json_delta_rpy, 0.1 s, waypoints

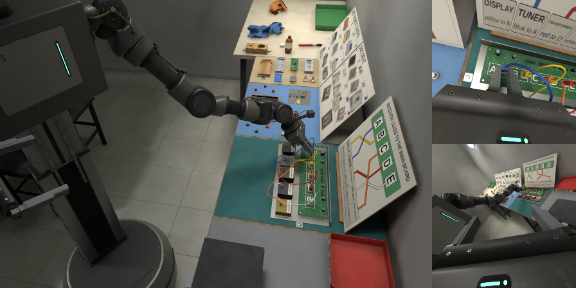R 464 -131 1359, -5 96 -26, 92 -5 -39, 110. L 562 714 865, 53 33 -79, 53 -85 0, 14. Base. Camera 989 -196 1779, -53 51 -68, 72 70 -5

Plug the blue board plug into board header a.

{"right": {"position": {"x": -0.2, "y": 0.5, "z": 0.1}}, "left": {"position": {"x": -0.8, "y": -0.8, "z": 1.1}, "rotation": {"roll": 0.1, "pitch": 0.0, "yaw": 0.0}, "grip": 0.00}, "base": {"forward": 0.2, "left": 0.0, "turn_left": -0.1}}
